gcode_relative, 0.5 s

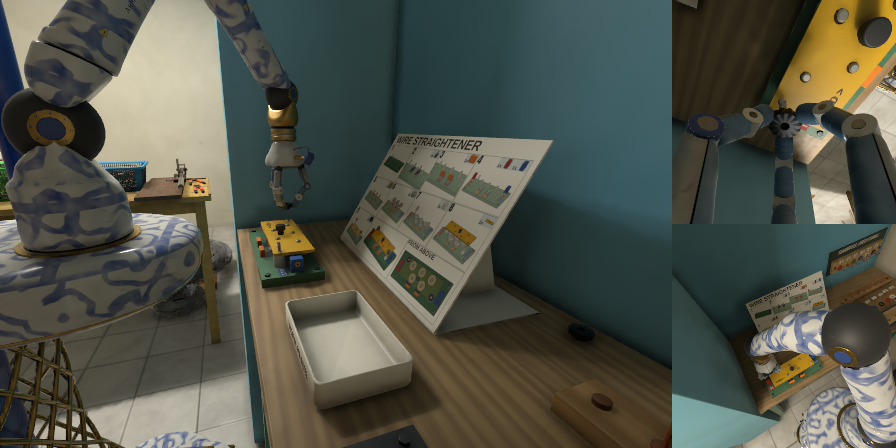R 422 192 98, 1 0 -100, -100 6 -1, 23, tips 0 -19 146, 18 10 146, -17 10 146. Base. Camera 285 -586 280, 31 90 -29, 95 -32 1

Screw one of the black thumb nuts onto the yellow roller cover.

G91 G1 X2.6 Y0.5 Z-17.6 A0.0 B0.0 C0.0 S9.0
